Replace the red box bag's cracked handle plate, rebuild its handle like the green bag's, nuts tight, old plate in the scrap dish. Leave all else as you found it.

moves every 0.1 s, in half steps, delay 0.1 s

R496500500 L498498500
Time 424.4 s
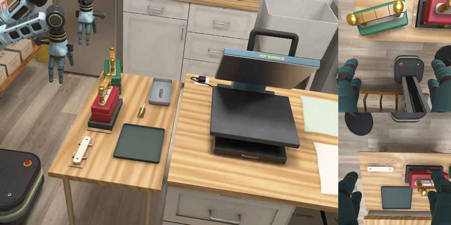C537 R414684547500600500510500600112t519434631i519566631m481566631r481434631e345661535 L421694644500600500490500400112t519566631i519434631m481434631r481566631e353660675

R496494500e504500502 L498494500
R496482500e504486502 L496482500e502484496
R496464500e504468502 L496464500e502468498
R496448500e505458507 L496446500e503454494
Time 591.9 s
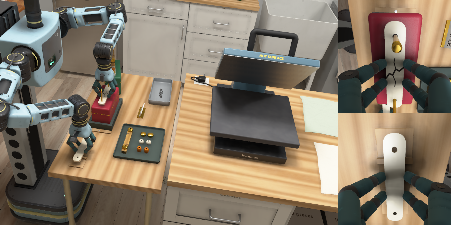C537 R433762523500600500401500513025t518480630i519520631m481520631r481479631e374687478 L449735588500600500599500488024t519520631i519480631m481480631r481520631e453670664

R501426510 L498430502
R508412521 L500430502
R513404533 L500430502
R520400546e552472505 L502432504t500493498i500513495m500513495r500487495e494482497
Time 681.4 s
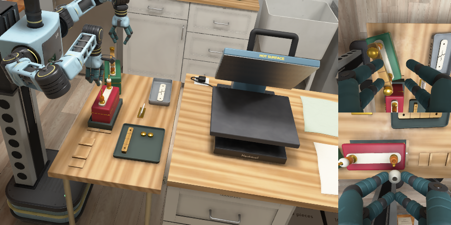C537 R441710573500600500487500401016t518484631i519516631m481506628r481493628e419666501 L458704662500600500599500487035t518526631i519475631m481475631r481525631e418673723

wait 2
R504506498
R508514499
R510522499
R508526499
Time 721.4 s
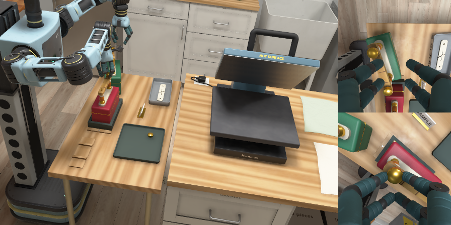C537 R446718601500600500543500410018t519484630i519518631m481506627r481494626e434666525 L459704663500600500599500487035t518526631i519475631m481475631r481525631e418673723

R498500520500638500500e498476520
R502500518500638498500
R506500517500638498500
R511498513502638498500
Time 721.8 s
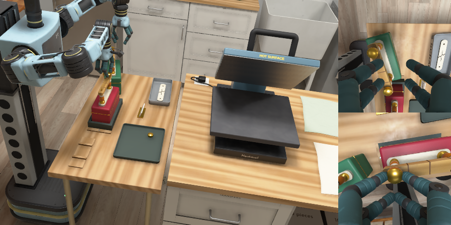C537 R446718604500600499463499407018t519483630i519518631m481506627r481494626e433662529 L459704663500600500599500487035t518526631i519475631m481475631r481525631e418673723

R513500511502638500500
R515500507502638500500
R518500504500638500500
R518498498500638498500
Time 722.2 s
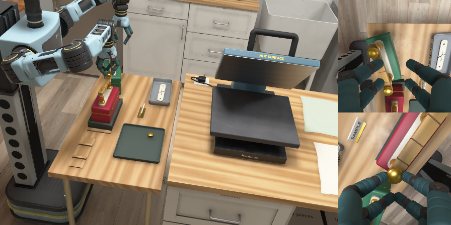C537 R449718607500600500407500464018t519483631i519517631m481506627r481494626e433658532 L459704663500600500599500487035t518526631i519475631m481475631r481525631e418673723

R519500494500638498500
R517500490500638498500e487472505
R515500485500638500500e486470505
R514500483500636500500
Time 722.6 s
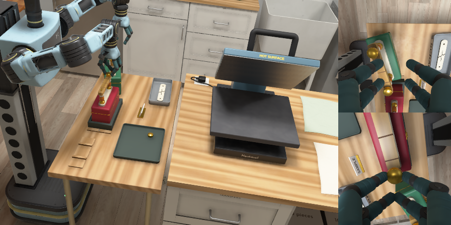C537 R453718607500600500410500545018t519483631i519517631m481506627r481494626e431654534 L459704663500600500599500487035t518526631i519475631m481475631r481525631e418673723

R510500481502632500500
R506498480500622498500
R501498484500594498500t500507498i501488496m500495498r500505498
R499500490500554500500t500499500i500499500m500501500r500501500
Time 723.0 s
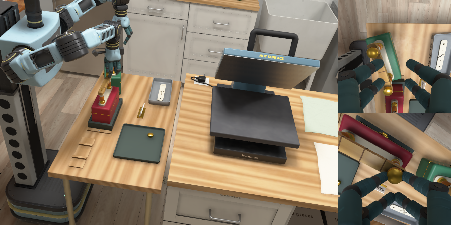C537 R455718604500600500469500595018t519483631i519517631m481506627r481494626e428649533 L459704662500600500599500487035t518526631i519475631m481475631r481525631e418673723

Rt500498500i500502500m500502500r500498500
R498500498500506500500t500496500i500504500m500504500r500496500
Rt500492500i500509500m500512502r500488502
Rt500492500m500514503r500486503
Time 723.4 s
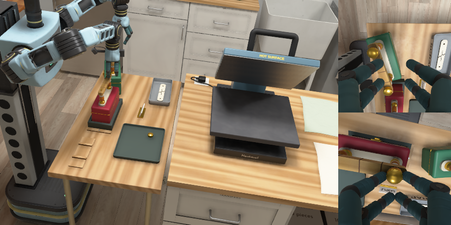C537 R455718603500600500492500600023t518480631i519520631m481508627r481492627e427647533 L458704663500600500599500487035t518526631i519475631m481475631r481525631e418673723

R496498498t500496500i500504500m500514503r500487503
Rr500491502
R496494502500480500500m500506501r500494501
R495488508500446500500r500496501
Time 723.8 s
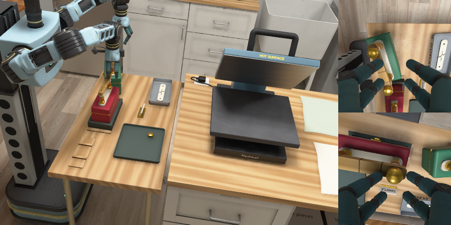C537 R455718603500600500493500600037t518474631i519526631m481521630r481479630e427647533 L458704663500600500599500487035t518526631i519475631m481475631r481525631e418673723

R493488513500408500500
R489492515500380500500
R485496515500364500500
R481498512500356500500
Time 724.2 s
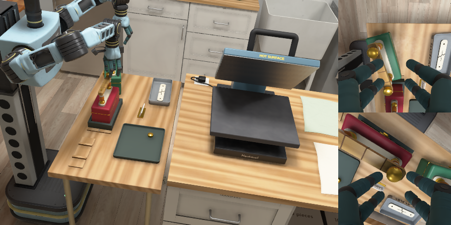C537 R455716605500600500449500586036t518474631i519526631m481525631r481475631e429650534 L458704663500600500599500487035t518526631i519475631m481475631r481525631e418673723

R477498510500354500500
R475500506500354500500
R476500500500354500500
R476500496500352500500e509524489
